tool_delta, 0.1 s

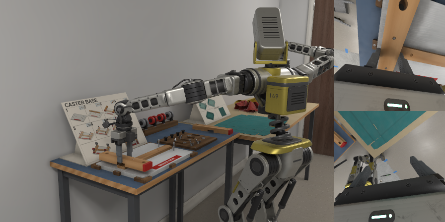R 693 188 1976, 0 100 0, 84 0 54, 110. L -172 448 1269, 0 100 -1, 57 0 82, 48. Base. Camera 506, 0 19 98, 100 0 0

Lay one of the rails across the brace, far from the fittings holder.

R500500500 L500501512500500500490 B500500500
